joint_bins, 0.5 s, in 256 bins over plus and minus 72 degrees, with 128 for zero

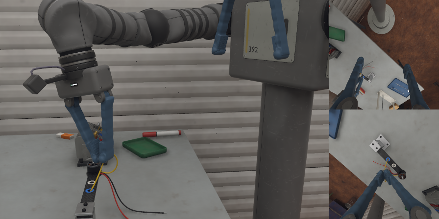R joints 84 -10 -72 31 -136 116 -27, 632 84 956, -14 16 -98, 47 -86 -21, 0. L joints 112 49 -82 124 -109 126 -137, 373 183 1144, 0 0 -100, -15 99 0, 124. Camera 829 619 1184, -51 -82 -24, -85 53 0

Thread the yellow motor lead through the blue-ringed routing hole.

126 127 123 136 120 118 177 0 128 128 128 128 128 128 128 255
